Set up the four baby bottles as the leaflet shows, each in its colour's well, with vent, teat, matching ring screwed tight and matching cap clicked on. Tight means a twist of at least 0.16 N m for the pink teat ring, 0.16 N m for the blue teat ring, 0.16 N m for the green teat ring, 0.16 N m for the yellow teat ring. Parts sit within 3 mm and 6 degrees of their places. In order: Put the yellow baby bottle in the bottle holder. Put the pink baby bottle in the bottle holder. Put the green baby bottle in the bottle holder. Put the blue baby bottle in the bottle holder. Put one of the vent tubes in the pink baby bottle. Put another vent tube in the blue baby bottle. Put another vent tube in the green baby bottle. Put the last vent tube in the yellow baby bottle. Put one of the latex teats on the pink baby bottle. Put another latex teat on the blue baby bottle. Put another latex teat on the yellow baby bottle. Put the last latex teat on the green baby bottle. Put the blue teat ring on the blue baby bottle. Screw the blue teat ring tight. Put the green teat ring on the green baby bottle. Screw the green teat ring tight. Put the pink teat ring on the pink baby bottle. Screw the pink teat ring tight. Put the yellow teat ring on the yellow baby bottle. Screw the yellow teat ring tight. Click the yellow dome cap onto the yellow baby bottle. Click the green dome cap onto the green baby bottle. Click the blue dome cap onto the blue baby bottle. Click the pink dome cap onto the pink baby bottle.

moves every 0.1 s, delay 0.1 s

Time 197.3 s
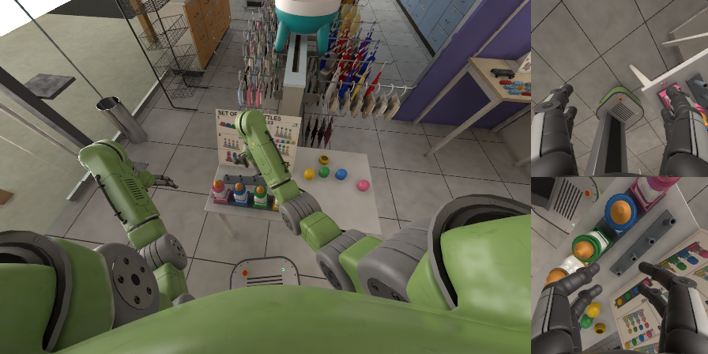C560 R489662352500600500434500575054t519465647i518535646m482535646r482465647e525623286 L395658318500600500569500572127t518574647i518426647m482426647r482574647e437618255

B544477500
B537480500
R499497494 B528485500
B516492500
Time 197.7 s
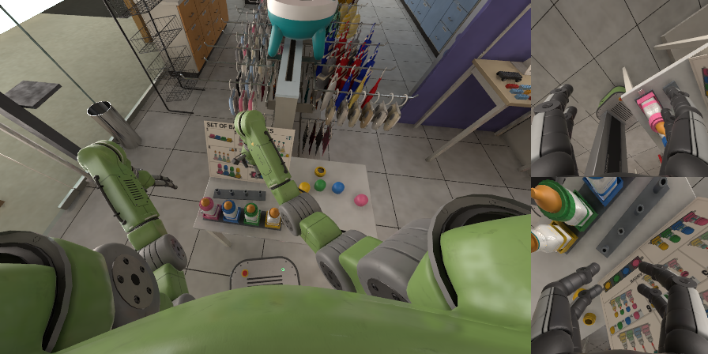C561 R489662351500600500434500575054t519465647i518535646m482535646r482465647e525623286 L394658317500600500569500572127t518574647i518426647m482426647r482574647e438617255

hold
hold
hold
hold
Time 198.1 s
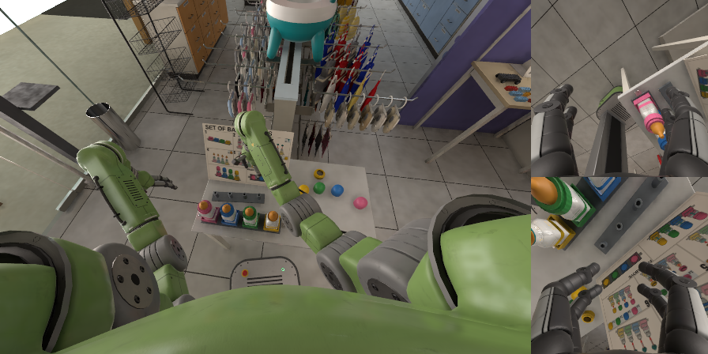C560 R489661352500600500434500575054t519465647i518535646m482535646r482465647e526623289 L395658318500600501569500573127t518574647i518426647m482426647r482574647e439618258

hold
hold
hold
hold
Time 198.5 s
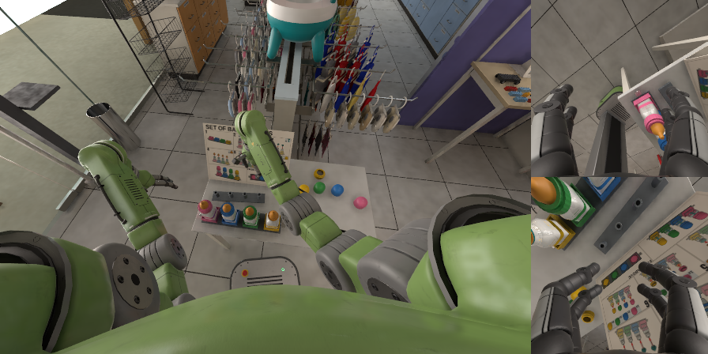C560 R489662352500600500434500575054t519465647i518535646m482535646r482465647e526623288 L394659318500600500569500572127t518574647i518426647m482426647r482574647e438618257

hold
hold
R510503499500497500500t500495500i500505501m500505500r500495500 L494499493500496500500
R522507500500493500500t500493500i500507501m500507500r500493500e505503499 L485500486500491500500e497495496
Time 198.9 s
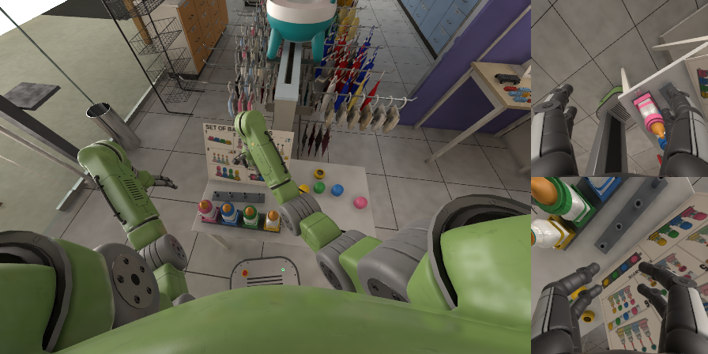C560 R491662352500600500433500574056t519464647i518536646m482536646r482464647e527624288 L394658317500600500567500574127t518574647i518426647m482426647r482574647e438618258

R535511500500488500500i500506500 L475499476500488500500
R545514499500484501500 L470499470500488500500
R552517498500482500500 L472499471500489501500
R556518498500481500500 L477499477500490501500
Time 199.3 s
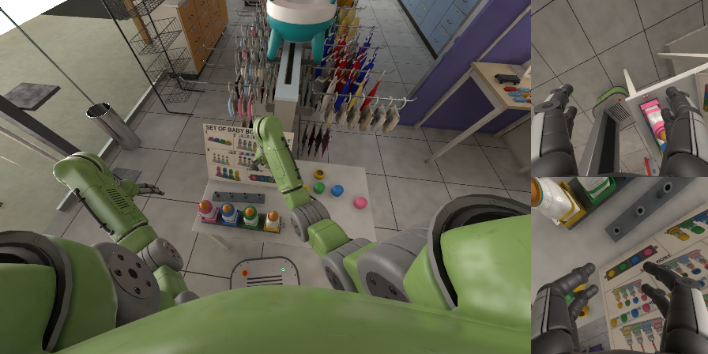C560 R508669352500600500418500558067t519458647i518542647m482541646r482458647e535629283 L382659306500600501553499585127t518574647i518426647m482426647r482574647e435617254

R556519498500480500500 L486499486
R557520498500480499500 L493499493
R556520503500480499500
R554519509500480499500 L500499499
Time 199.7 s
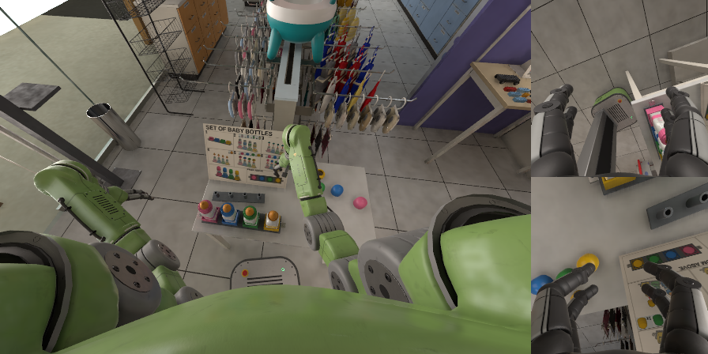C560 R532678353500600500405500531068t519458647i518542646m482542646r482458647e544632278 L377659302500600501549499587127t518574647i518426647m482426647r482574647e434617254

R552519518500480499500
R550519525500481500500
R549519528501482500500
R549519528501483499500
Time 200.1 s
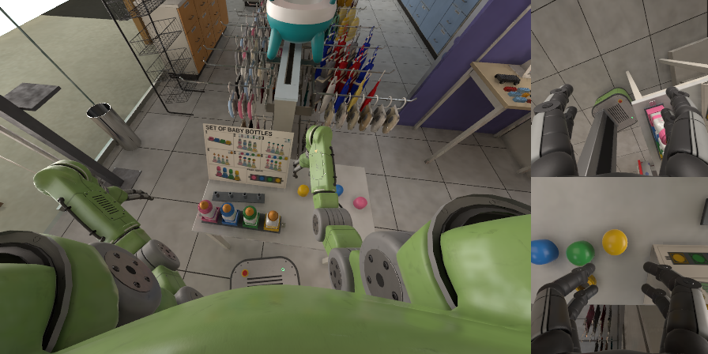C560 R554686362499600499400499503068t519458647i518542646m482542646r482458647e551631286 L377659302500600501549500587127t518574647i518426647m482426647r482574647e434617254

R546519525501486499500
R541518521501489499500
R533518516502491499500
R523516511502493500500
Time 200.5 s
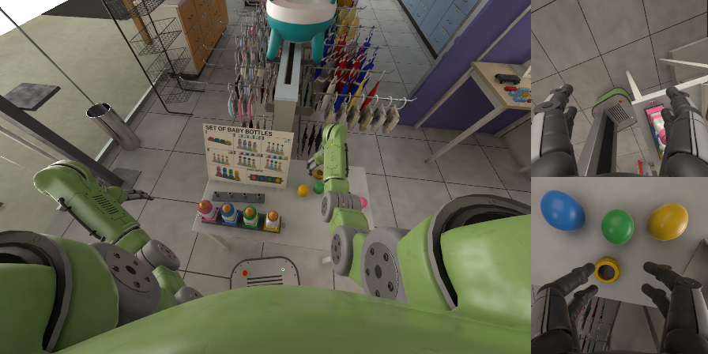C560 R572695371500600499401500484068t519458647i518542646m482542646r482458647e558627296 L377659302500600500549500587127t518574647i518426647m482426647r482574647e434617254

R512512505501496500500
R504506502
R500502500
R499500499
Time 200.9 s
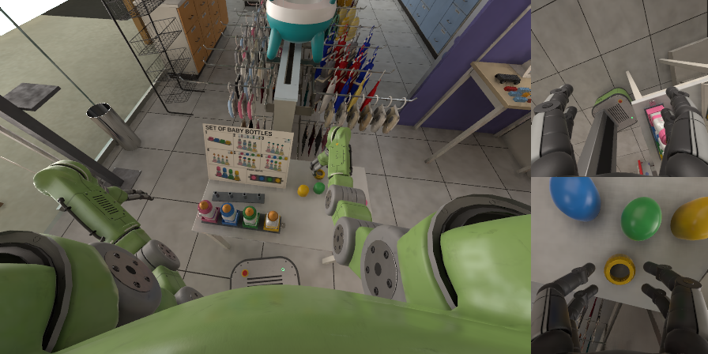C560 R575699373500600500402500481068t519458647i518542646m482542646r482458647e560626298 L377659302500600500549500587127t518574647i518426647m482426647r482574647e434617254

hold
hold
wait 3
R499499499 L500500499
hold
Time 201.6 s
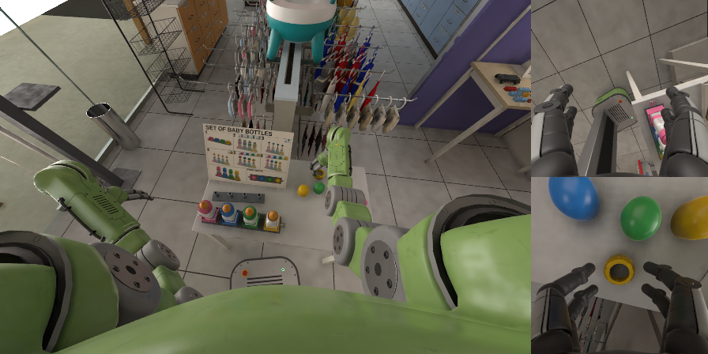C560 R575699373500600500402500481068t519458647i518542646m482542646r482458647e559626298 L377659302500600500549500587127t518574647i518426647m482426647r482574647e434617254

hold
hold
R500506500t500505500i500495500m500495500r500505500
R500512500
R500516499t500505500i500495500m500495500r500505500
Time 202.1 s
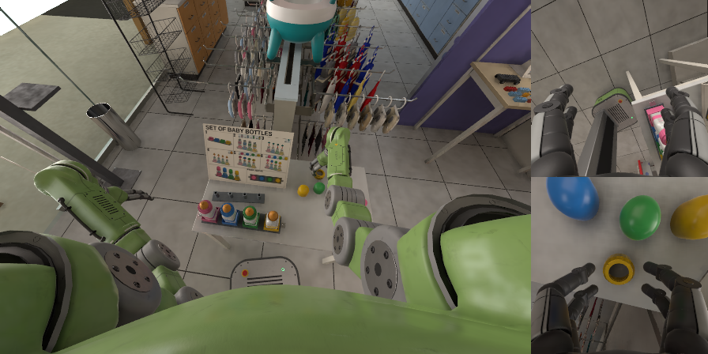C560 R574701373500600499402500481063t519461647i518540646m482540646r482460647e559626299 L377659302500600500549500587127t518574647i518426647m482426647r482574647e434617254

R501516500t500505500i500495500m500495500r500505500
R500514499t500505500i500495500m500495500r500505500
R500510499t500505500i500495500m500495500r500505500
R500506499t500506500i500495500m500495500r500505500
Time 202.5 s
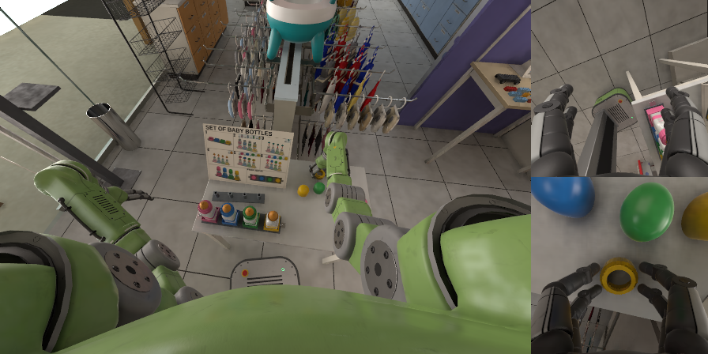C560 R574707373500600499402500481051t519467647i518534647m482534647r482466647e560626300 L377659302500600500549500587127t518574647i518426647m482426647r482574647e434617254

Rt500506500i500495500m500495500r500505500
Rt500506500i500495500m500495500r500505500
Rt500502500i500498500m500498500r500502500
Rt500505498i500493498m500493498r500507498
Rt500509497i500488497m500487497r500512497
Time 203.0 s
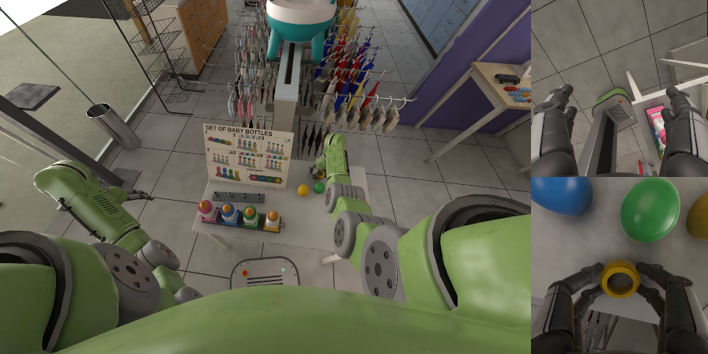C560 R574709373500600500402500481043t519471647i518530646m482531647r482470647e560626300 L377659302500600500549500587127t518574647i518426647m482426647r482574647e434617254

R500498498500499500500t500511496i500486496m500485496r500514496
R500489498500492499500r500513497
R499478499501482499500t500509498
R498465498500470500500i500487497
R496454496499460500500
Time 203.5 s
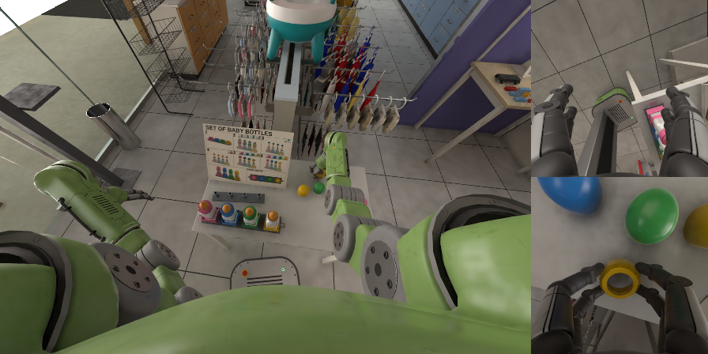C560 R574700373501600500410501456041t519472646i518529646m482530646r482471646e559626297 L377659302500600500549500587127t518574647i518426647m482426647r482574647e434617254

R492447494499453500500
R487445490499449500500
R481446486499448500500
R475450482499448500500
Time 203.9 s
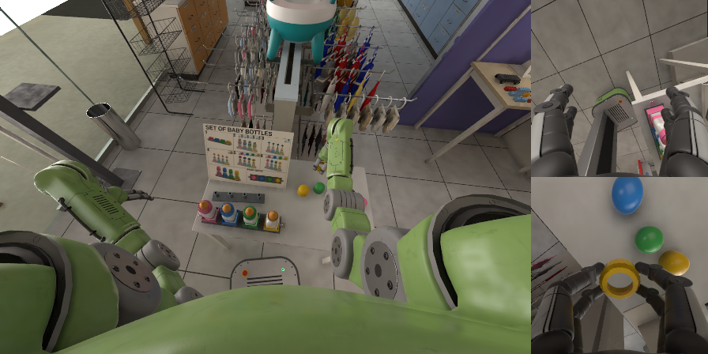C560 R570680370501600501453502412041t519472646i518529646m482530646r482471646e556624292 L377659302500600500549500587127t518574647i518426647m482426647r482574647e434617254

R469456477498447500500
R464462472498447500500
R461470468498448500500
R459477464498448500500 L500499499
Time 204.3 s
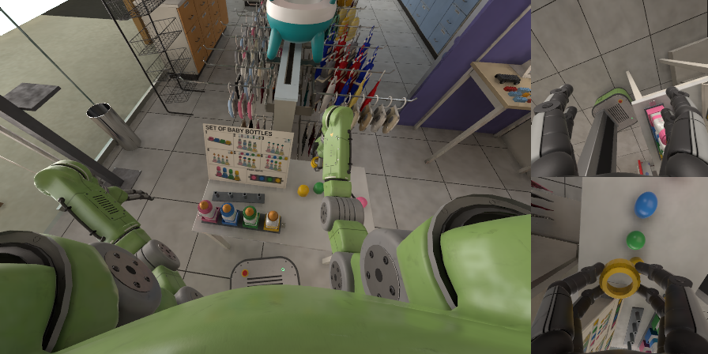C560 R556662360501600502529501404041t519472646i518529646m482530646r482471646e550618282 L377659302500600500549500587127t518574647i518426647m482426647r482574647e434617254

R458485461498448500500
R458490459498448500500
R459494458498447500500
R460497457498447501500e496500468
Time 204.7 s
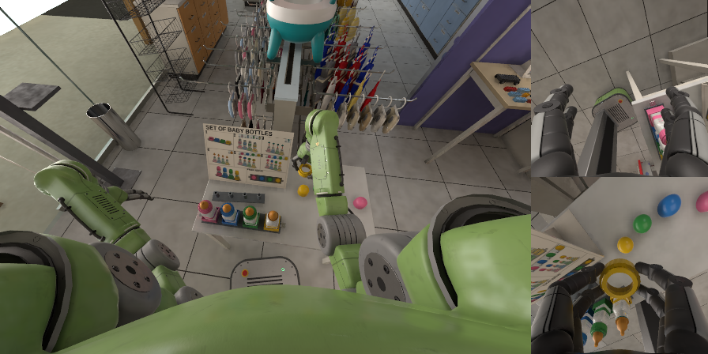C560 R538656343501600501588500452041t519472646i518529646m482530646r482471646e546614267 L377659302500600500549500587127t518574647i518426647m482426647r482574647e434617254

R461499455498448501500e499505469
R462501454498449500500e502503469
R463502453499451500500e505501471
R466506452498455500500e508503473
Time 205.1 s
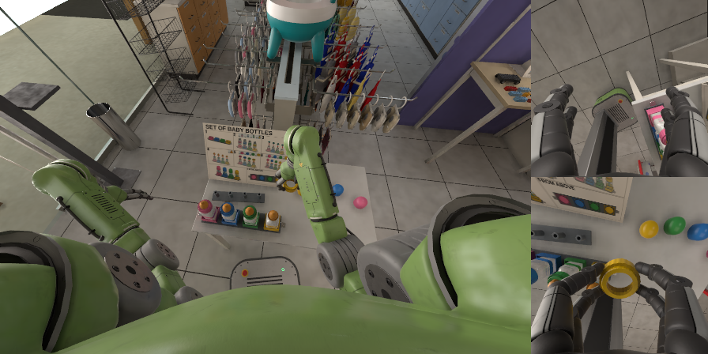C560 R519655322501600502594498535041t519472646i518529646m482530646r482471646e547615253 L377658303500600500549500587127t518574647i518426647m482426647r482574647e434616254

R471515457498462501500e509508478 Le500500500
R476523464498470501500
R485527476499477500500
R493527487499482500500
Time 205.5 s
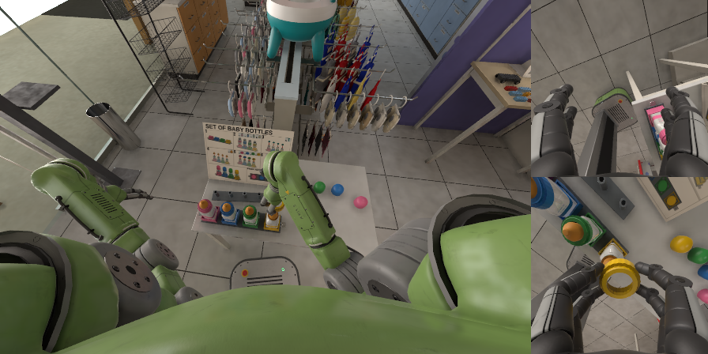C560 R509660308501600501570499571041t519472646i518529646m482530646r482471646e551618246 L377657303500600500549500587127t518574647i518426647m482426647r482574647e434615255

R498520494499489501500
R500510498
R501503499
hold
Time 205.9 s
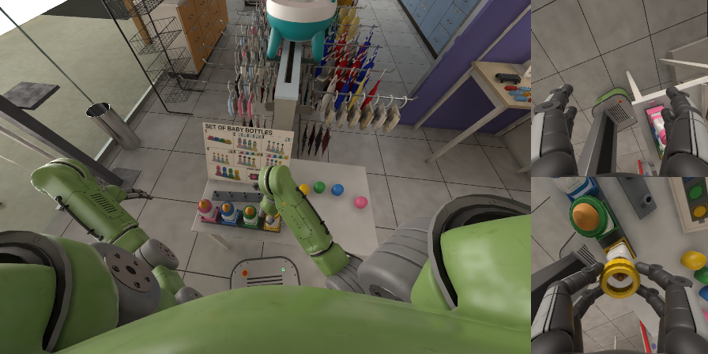C560 R508668306501600500560500580041t519472646i518529646m482530646r482471646e552621245 L377658303500600500549500587127t518574647i518426647m482426647r482574647e434616254

hold
hold
R501506500
R501512500
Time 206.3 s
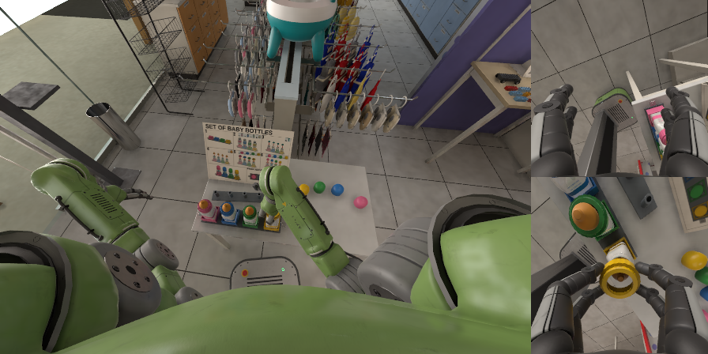C560 R508669306500600500560500580041t519472646i518529646m482530646r482471646e552621245 L377658303500600500549500587127t518574647i518426647m482426647r482574647e434616254

R501516499
R501517499
R501515499
R501511499
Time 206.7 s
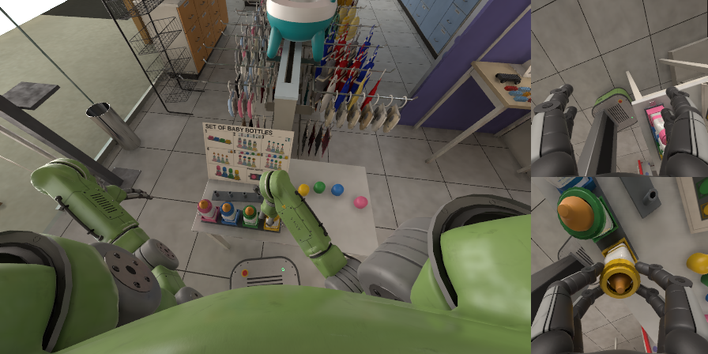C560 R508676306501600500560500580041t519472646i518529646m482530646r482471646e552624244 L377658303500600500549500587127t518574647i518426647m482426647r482574647e434616254

R501507499
R501505499
hold
hold
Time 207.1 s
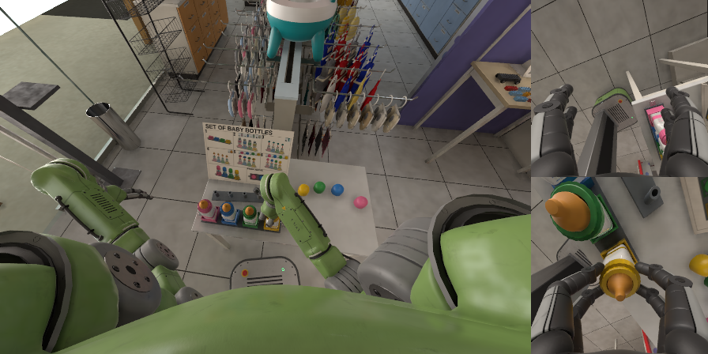C560 R508678306500600500560500580041t519472646i518529646m482530646r482471646e552625244 L377658303500600500549500587127t518574647i518426647m482426647r482574647e434616255

R501502499500512500500
R501502499500526500500i501488497m501487497r501512497
R501502499500540500500
R501502499500550500500t499508498i501488498m501488498r501511498
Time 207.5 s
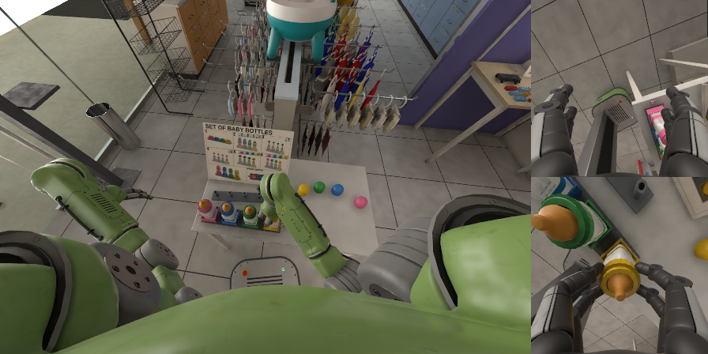C560 R508678306500600500584500555041t519472646i518529646m482530646r482471646e552627244 L377658303500600500549500587127t518574647i518426647m482426647r482574647e434616255

R501502499500554500500
R501503498500555500500i501489498m501488498r501511498
R501503498500555500500i501488498m501488498r501511498
R501502498500555500500i501488498m501488498r501511498
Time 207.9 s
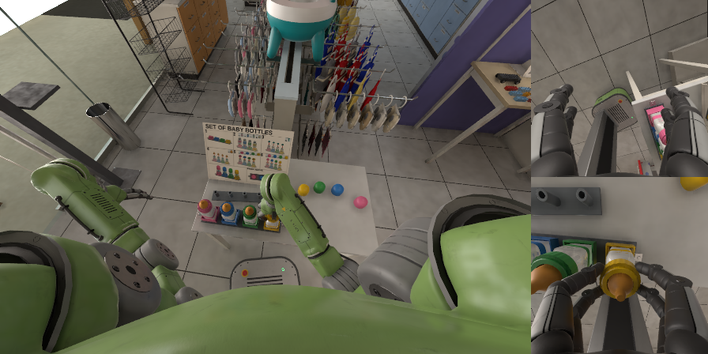C560 R508678306500600501595500468041t518472646i518530646m482530646r482471646e552630244 L377658303500600500549500587127t518574647i518426647m482426647r482574647e434616255

R501503498500555500500i501489498m501488498r501511498
R500503498500555500500i501489497m501487497r501511497e500504501
R500503498499555501500i501489498m501487497r501510498
R501503498500555501500
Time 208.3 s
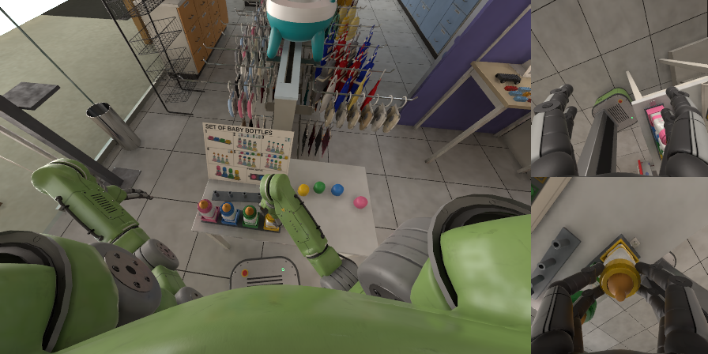C560 R508678306500600500551500414041t518472646i518529646m482530646r482471646e552633245 L377658303500600500549500587127t518574647i518426647m482426647r482574647e434616255

R501503498500555500500i501489498m501488498r501511498
R500503498499555500500
R500503499499556500500
R500503499500556500500
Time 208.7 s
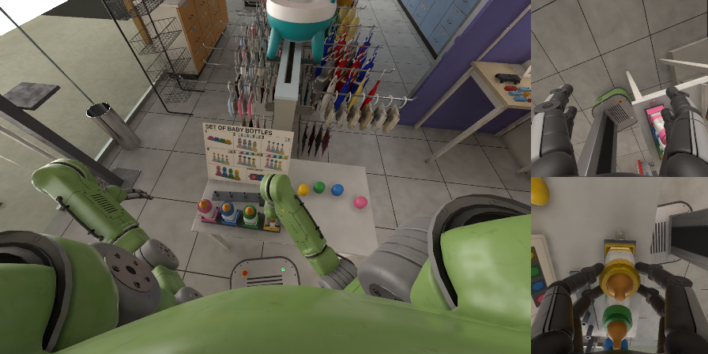C560 R508678307500600500472500404041t518472646i518529646m482530646r482471646e551636246 L377658303500600500549500587127t518574647i518426647m482426647r482574647e434616255

R501503498500555500500
R501503498500555500500
R500503499499555500500
R500503499499555501500
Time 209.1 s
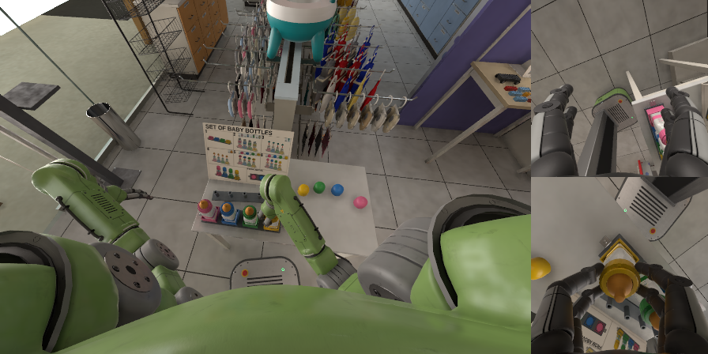C560 R508679306500600500411500454041t518472646i518529646m482530646r482471646e551639246 L377658303500600501549500587127t518574647i518426647m482426647r482574647e434616255

R501503499500555500500
R501503499500555500500
R501503499500555500500e500503500
R501503499500555500500
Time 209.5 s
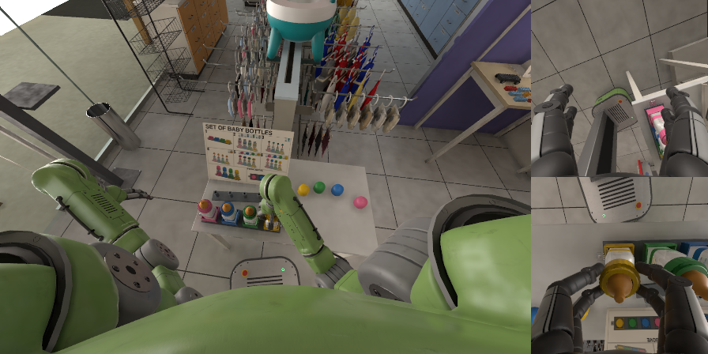C560 R508679306500600501406500533041t518472646i518529646m482530646r482471646e550642247 L377658303500600500549500587127t518574647i518426647m482426647r482574647e434616255

R501503499500555500500e500501500
R501503499500555501500
R501503499500555501500e500502499
R502503499499553500500
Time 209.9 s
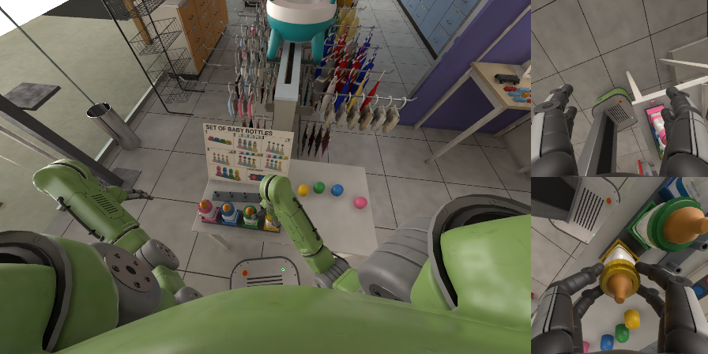C560 R508680306500600501459499591041t518472646i518529646m482530646r482471646e550643247 L377659303500600500549500587127t518574647i518426647m482426647r482574647e434616255

R502503499499545500500
R501503499500534500500
R501502499500519500500
R502502499500507500500
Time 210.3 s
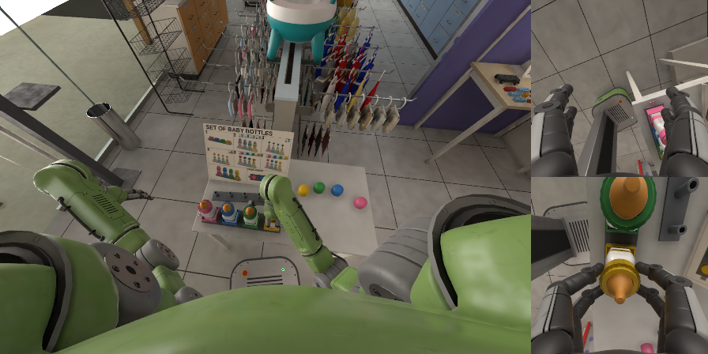C560 R508680306500600500509500600041t518472646i518529646m482530646r482471646e550644247 L377659303500600501549500587127t518574647i518426647m482426647r482574647e434616255

hold
hold
R501501499t500506498i501492498m501491498r501508498
R502500499t500502500i500497500m500497500r500503500
R502500499t500499500i500501500m500501500r500499500
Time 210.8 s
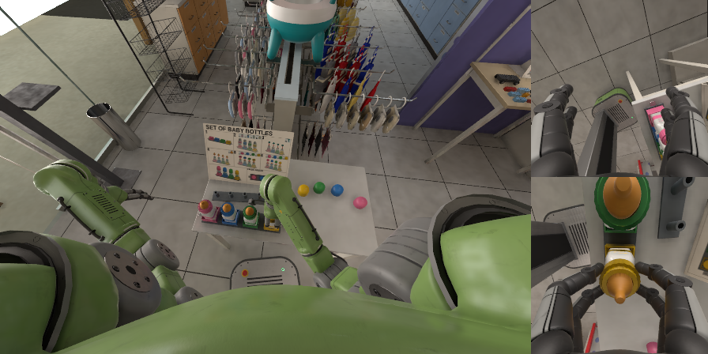C560 R508680306500600500509500600042t519471646i518530646m482531646r482470646e550644247 L377659303500600500549500587127t518574647i518426647m482426647r482574647e434616254

Rt500499500i500501500m500501500r500499500
Rt500498500i500502500m500502500r500498500
R501500499500498500500t500498500i500502500m500502500r500498500
R501500499500488500500t500495500i500505500m500505500r500495500
R501500499500475500500t500495500m500504500r500496500
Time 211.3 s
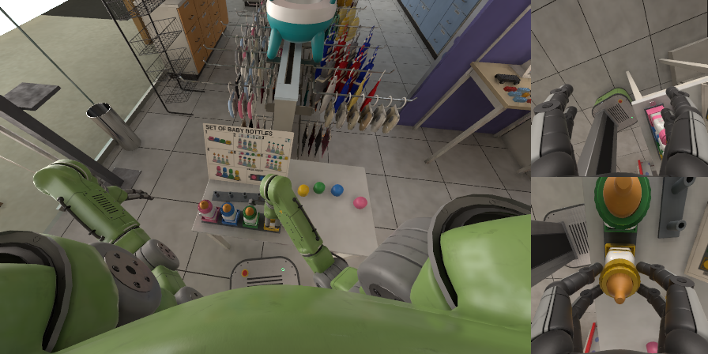C560 R508680306500600500506500600048t519469647i518532646m482533646r482468646e550644247 L377659303500600500549500587127t518574647i518426647m482426647r482574647e434616254

R501499499500462500500t500497500i500503500m500502500
R501499499500452500500r500499500
R501500499500447500500
R500500499500446500500
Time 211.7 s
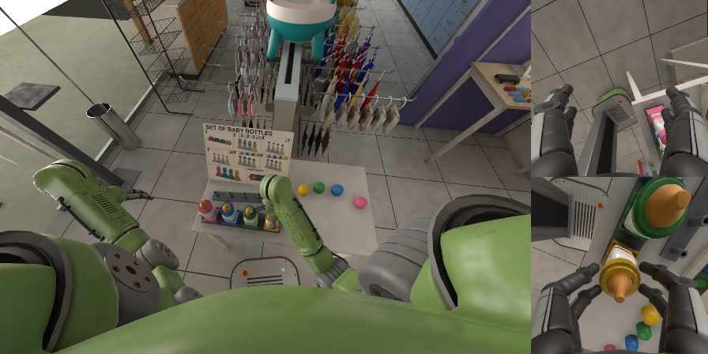C560 R508680306500600500448500585055t519465647i518536646m482536646r482465646e550642246 L377659303500600500549500587127t518574647i518426647m482426647r482574647e434616254

R500499499500447500500
R501499499500447500500
R501500499500447500500
R501500499500446500500
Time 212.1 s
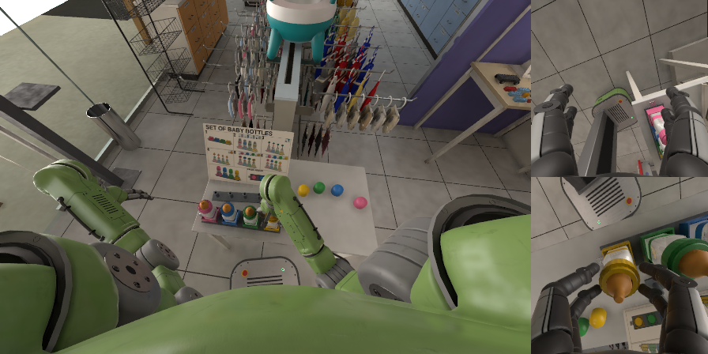C560 R508680306500600500402500522055t519465647i518536646m482536646r482465646e551640246 L377659303500600500549500587127t518574647i518426647m482426647r482574647e434616254

R501500499500446500500
R501499499500447500500
R500499499500447500500
R501500499500446500500
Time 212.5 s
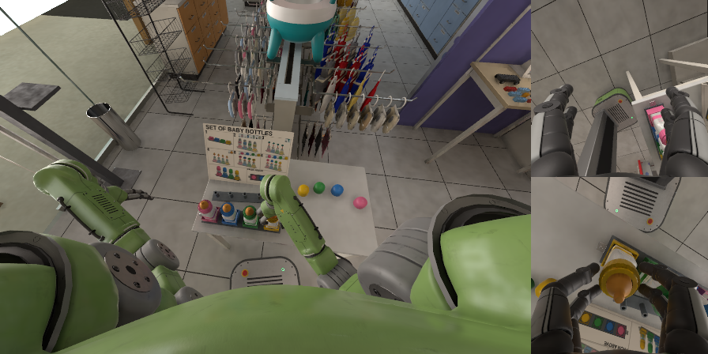C560 R508680306500600500417500445055t519465647i518536646m482536646r482465646e551637245 L377659303500600500549500587127t518574647i518426647m482426647r482574647e434616254

R501500499500447500500
R501499499500447500500
R501500499500446500500
R501500499500448500500
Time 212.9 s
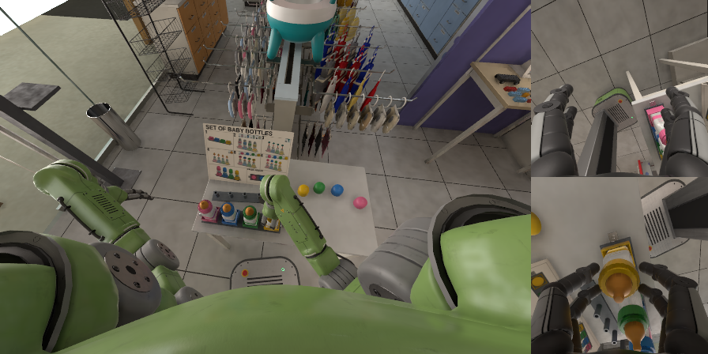C560 R508680306500600500482500402055t519465647i518536646m482536646r482465646e552634245 L377659303500600500549500587127t518574647i518426647m482426647r482574647e434616254

R500499499500457501500
R501499499500468501500
R501499499500482500500
R501500499
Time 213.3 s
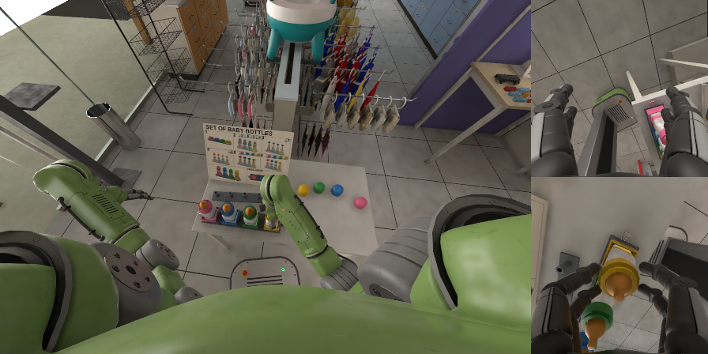C560 R508680306500600500538500408055t519465647i518536646m482536646r482465646e552632245 L377659303500600500549500587127t518574647i518426647m482426647r482574647e434616254

hold
hold
R501500500t500503500i500498500m500497500r500503500
Rt500505500i500495500m500495500r500505500
R501501499t500505500
